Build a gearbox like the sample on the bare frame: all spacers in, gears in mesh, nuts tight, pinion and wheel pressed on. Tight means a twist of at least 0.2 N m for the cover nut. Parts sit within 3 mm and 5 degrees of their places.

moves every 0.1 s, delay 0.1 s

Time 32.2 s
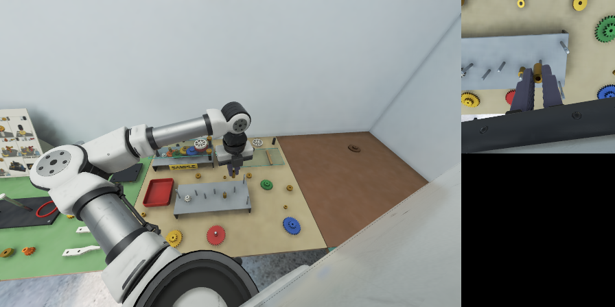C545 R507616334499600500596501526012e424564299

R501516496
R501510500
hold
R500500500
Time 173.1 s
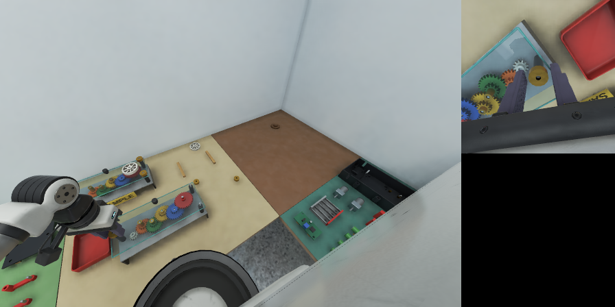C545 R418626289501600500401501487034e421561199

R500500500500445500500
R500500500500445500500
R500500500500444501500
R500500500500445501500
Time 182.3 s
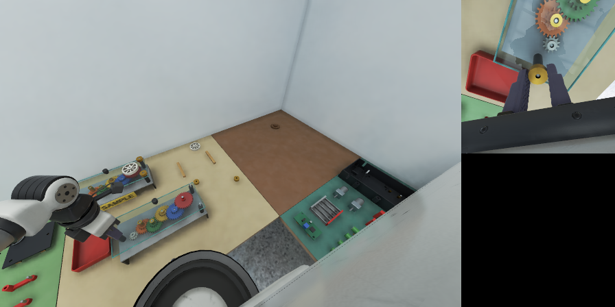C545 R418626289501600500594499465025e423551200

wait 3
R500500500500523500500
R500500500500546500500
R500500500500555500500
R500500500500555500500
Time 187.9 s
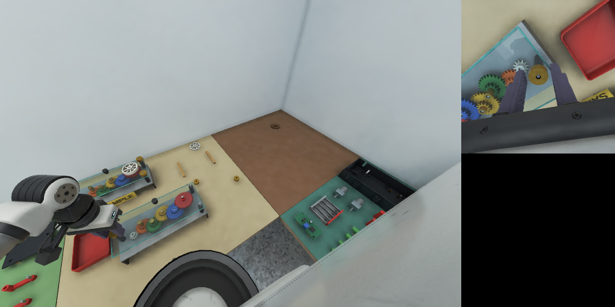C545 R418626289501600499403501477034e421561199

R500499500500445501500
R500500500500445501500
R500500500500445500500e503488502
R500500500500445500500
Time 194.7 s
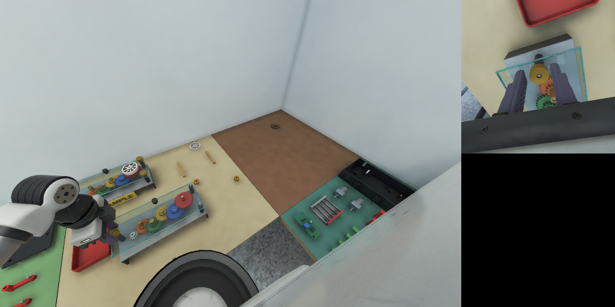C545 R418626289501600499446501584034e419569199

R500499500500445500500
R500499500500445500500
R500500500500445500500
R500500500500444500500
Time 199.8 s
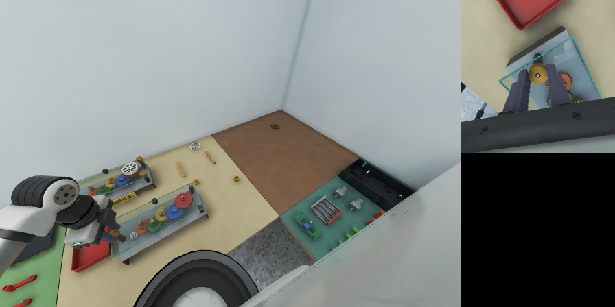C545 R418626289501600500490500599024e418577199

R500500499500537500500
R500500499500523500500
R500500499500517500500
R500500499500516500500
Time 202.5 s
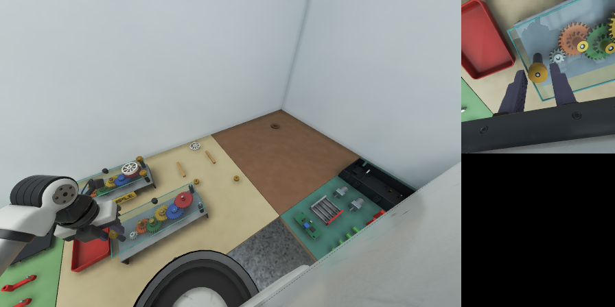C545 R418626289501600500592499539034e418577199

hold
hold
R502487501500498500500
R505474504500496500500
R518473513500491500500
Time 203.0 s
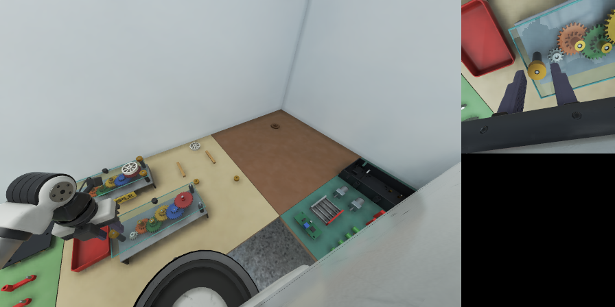C545 R419624289501600500591499540034e418576199

R532481523500487500508
R540491530500485500500
R543500532500484500500
R543504532500484500500
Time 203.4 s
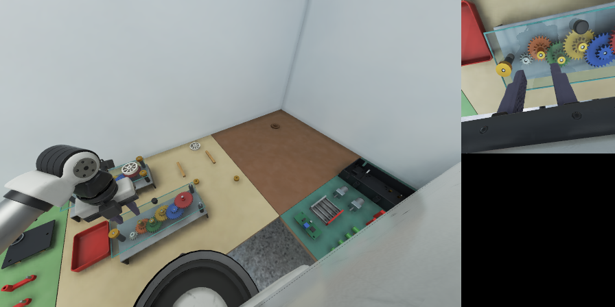C545 R430615298501600500583500556034e414568209

R544504532500485499500
R544504532501485499500
R544504532501484500500
R544504532500484500500
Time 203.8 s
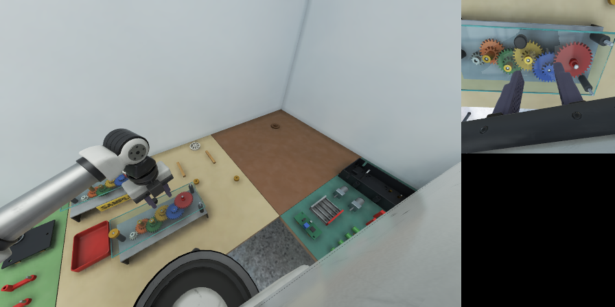C545 R451617313500600499566500575042e408562230

R544504532500484499500
R544504532501484499500
R544504532501484500500
R544504532500484500500
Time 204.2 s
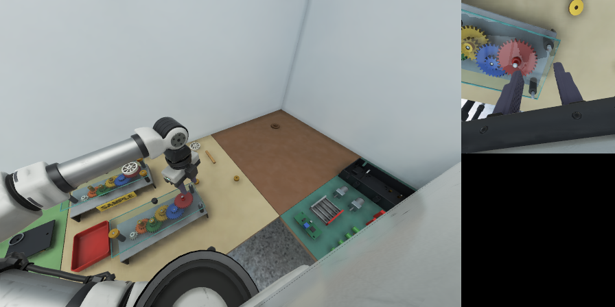C545 R468619324500600499549501587042e409555256

R544504532500484499500
R543504532501484499500
R543504532501485500500e524502553
R543508531500485500500e524514553
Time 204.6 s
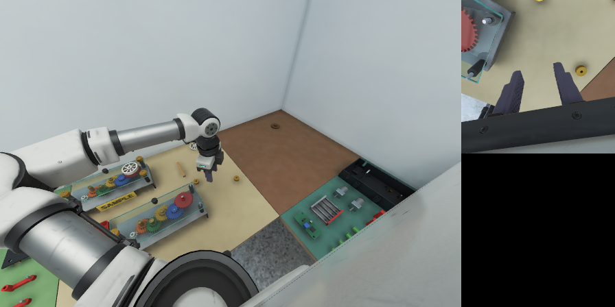C545 R489621340500600499524501597042e417551281

R542513530500484500500
R537523527501484500500
R531531523501485500500
R520536516501486499500
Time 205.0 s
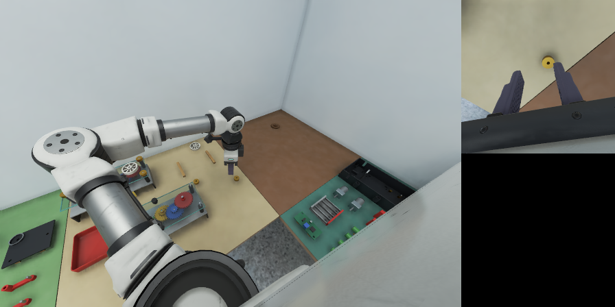C545 R506629352499600499500501600042e429556303

R510536509501489499500
R503529503501493500500
R501519501500496500500
R500510500500498500500
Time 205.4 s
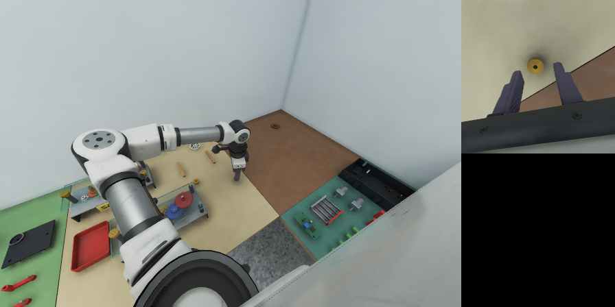C545 R510642355500600499486501599042e435562310

hold
hold
hold
R500503497
R501506495
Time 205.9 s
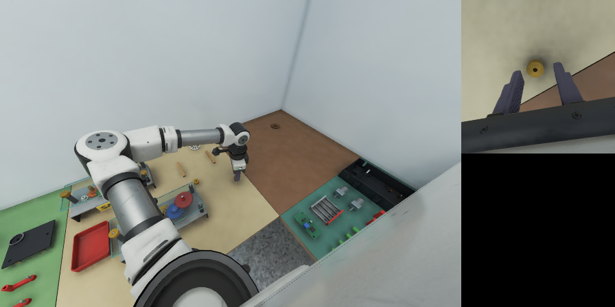C545 R510644355500600499485501599042e435563311

R501506496
R500506499
R500508500
R500510500
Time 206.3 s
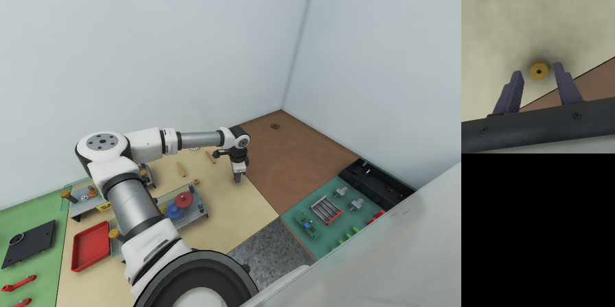C545 R510646354500600499485501599042e434564311

R500508500
R500505500
hold
hold
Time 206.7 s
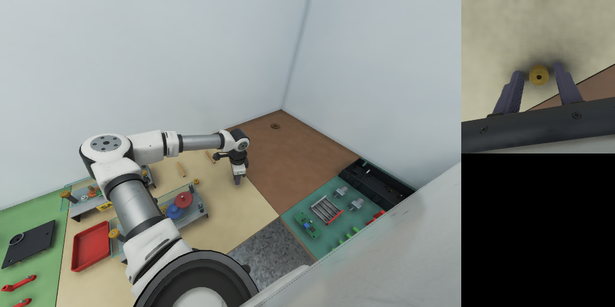C545 R510649354500600499485501599042e435566311

R500500500500500500460
R500500500500500500460
R500500500500500500460
hold
R500500500500500500461
hold
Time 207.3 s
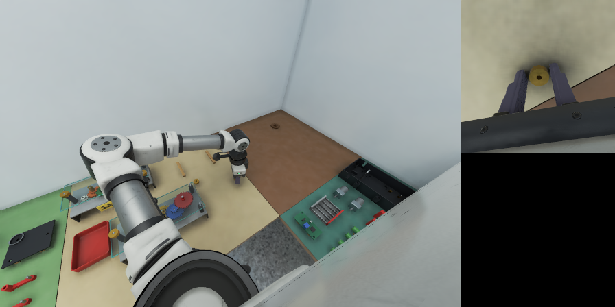C545 R510650354500600499485501599032e435566311

hold
hold
R496487496500498500500
R491475489500496500500
R482470478500493500500
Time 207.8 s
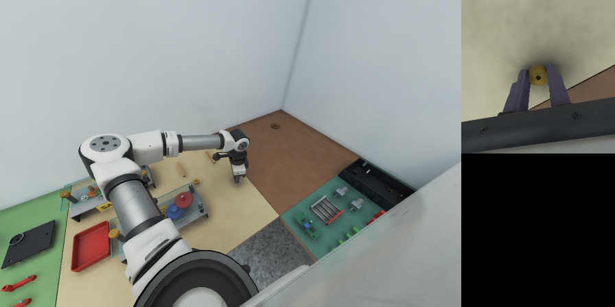C545 R510648353500600499484501599024e434565310

R474471467500491500500
R470472462500489500500
R470473461499489500500
R470473461499489500500
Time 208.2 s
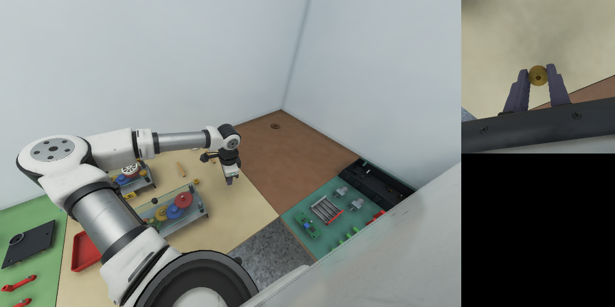C545 R500635341500600500472500596024e424556296

R469473461499488500500e475496446
R469473461499488500500e475507444
R469474462499489500500e480505442
R472481466499490500500e487499445
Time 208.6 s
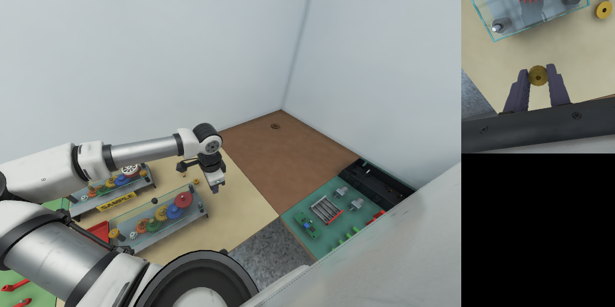C545 R487623324500600500456500590024e414553272

R477490471499492500500
R487503483499495500500
R495512494500497500500
R499510500
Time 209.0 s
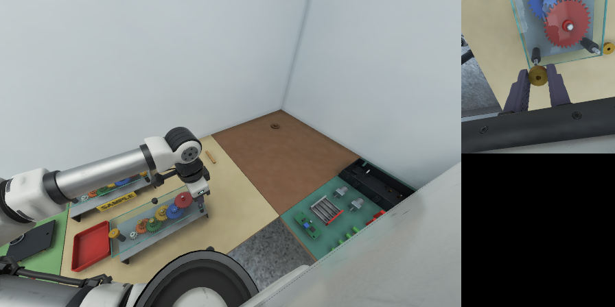C545 R478619313501600499445501584024e410553254

hold
R501500500
hold
hold
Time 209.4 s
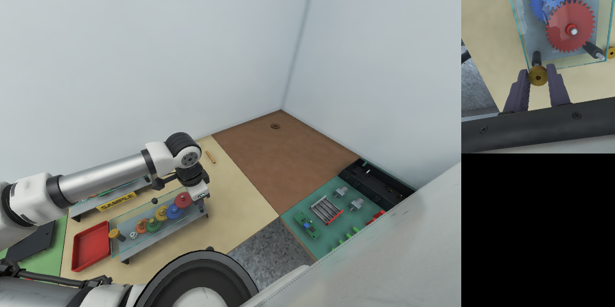C545 R477621312501600499444501583024e409554253

R500502499
R501503498
R501504499
R501505500
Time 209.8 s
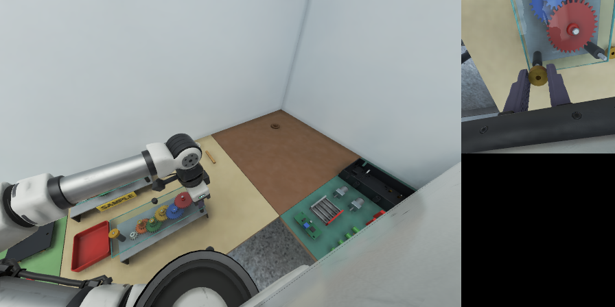C545 R478622312501600499444501583024e409555253

R500505500
R500504500
R500505500
R500504500
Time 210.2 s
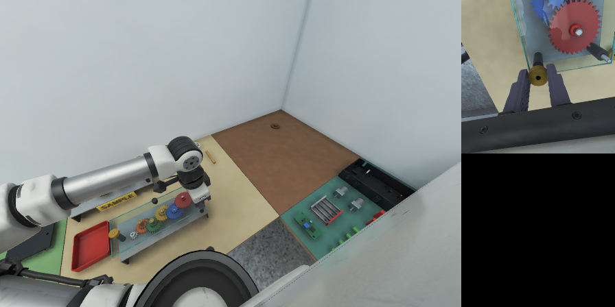C545 R478624312501600499444501583024e409555254

R500504500
R500504500
hold
hold
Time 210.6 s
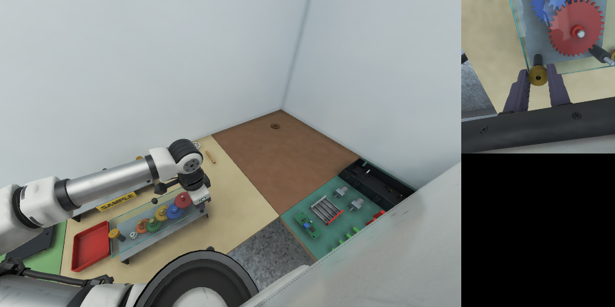C545 R478626312501600499444501583024e409556254

R501501500500523500500
R501501500500545500500
R501501500500555500500
R501501500500556500500
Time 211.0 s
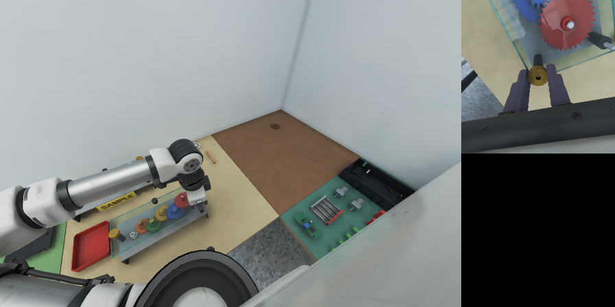C545 R478626312500600499473501596024e408559255

R501501500500556500500
R501501500500556500500
R501501499500556500500
R501501499500556500500
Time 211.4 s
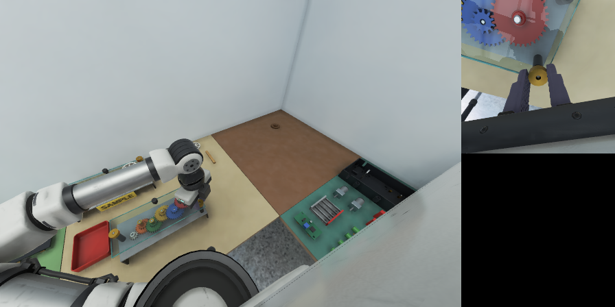C545 R478626312500600499544500590024e407566256

R501501499500556500500
R500501499499556500500
R500501499499556500500
R500501499500556500500
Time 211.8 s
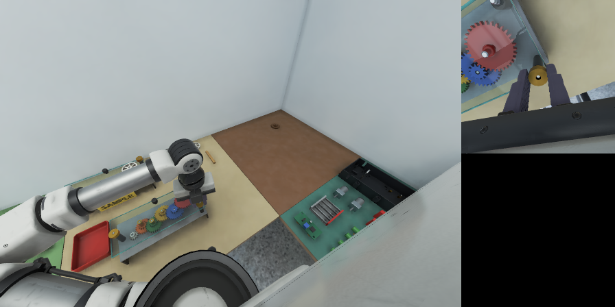C545 R478626312500600499598500519024e406572257

R500501498500556500500
R500501498499552500515
R499501499499533500510
R499501499500513500500
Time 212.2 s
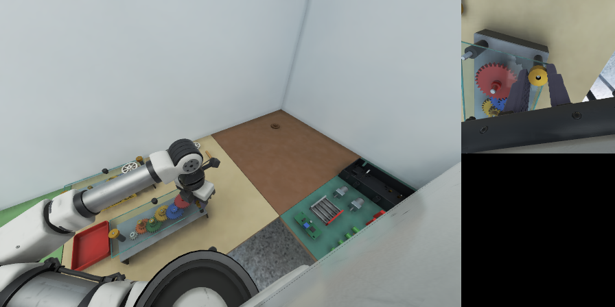C545 R478626312501600499582499443024e406578258

hold
hold
hold
hold
hold
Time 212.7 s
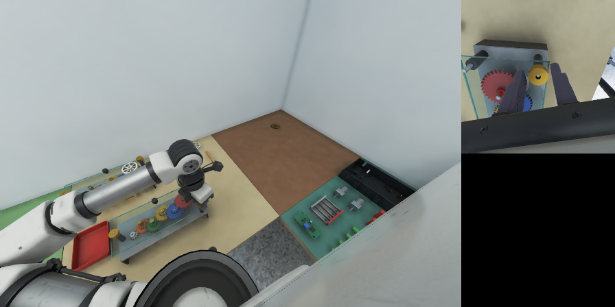C545 R478626312501600499575499434034e406579258

R500500500500477500500e500499500
R500500500500454500500
R500500500500446500500
R500500500500445500500
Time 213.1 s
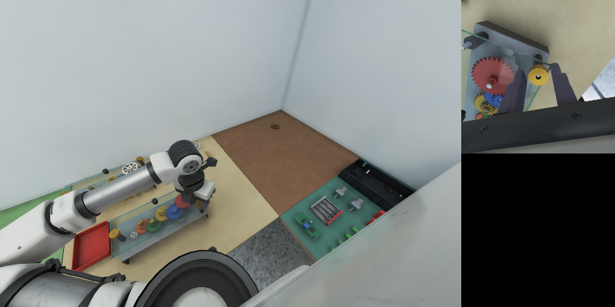C545 R478627312501600499596499471034e406578258

R500500500500445500500
R500500500500445500500
R500500500500445500500
R500500500500445500500
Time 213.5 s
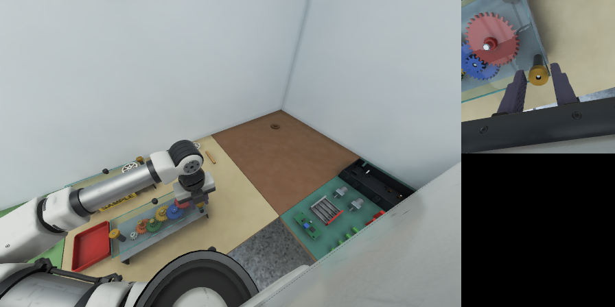C545 R478627312500600499586500550034e406572257

R500499500500445500500
R500499500500445500500
R500500500500445499500
R500500500500445499500
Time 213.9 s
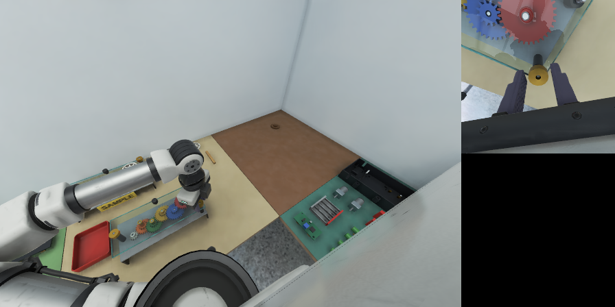C545 R478626312500600499522501598034e407565256

R500500500500445500500
R500500500500445500500
R500500500500445500500e506478496
R500500500500445500500
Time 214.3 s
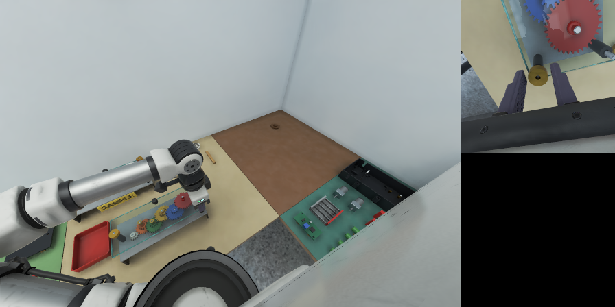C545 R478627312501600499443501582034e408558255

R500500500500445500500e505485498
R500500500500445500500e500501500
R500500500500445500500
R500500500500445500500e500501500
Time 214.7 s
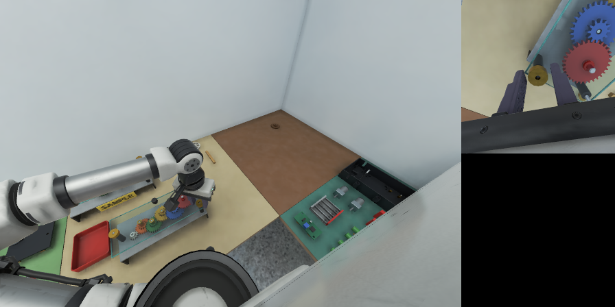C545 R478626312501600499401501515034e410552254

R500500500500444500500e499504501
R500500500500445500500
R500500500500445500500e500502501
R500500500500445501500e498505501
